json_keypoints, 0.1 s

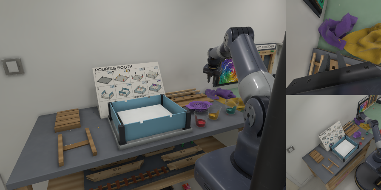R 712 -335 114, 35 -28 -90, -84 -52 -17, 24. Base. Camera -238 467 443, 90 -28 -34, -31 -95 -4
{"arm": {"points": [670.6, -301.6, 221.7, 730.6, -323.4, 117.8, 694.1, -345.9, 110.5]}, "base": [0.0, 0.0, 0.000]}

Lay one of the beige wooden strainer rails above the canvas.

{"arm": {"points": [686.8, -265.7, 210.5, 746.5, -281.4, 105.3, 708.1, -299.3, 95.2]}, "base": [0.0, -0.2, 0.000]}
